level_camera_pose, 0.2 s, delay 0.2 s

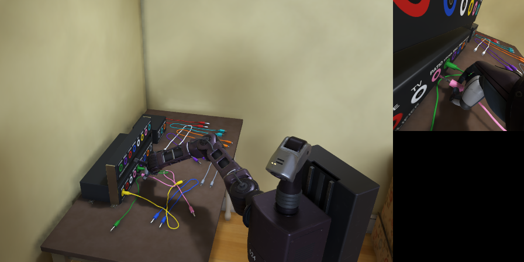R -223 1022 1413, -40 91 7, 17 1 99, 3, tips 16 27 90, 15 48 91, 6 37 53, -9 37 47, -19 35 42. Base. Camera 1054, 1 48 88, 100 -1 0
R444756603460591507517501599003t500500500i500500500m500500500r500500500l500500500 B500500500

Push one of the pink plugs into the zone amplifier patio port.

R442756604459591506515500599000t500509496i502491495
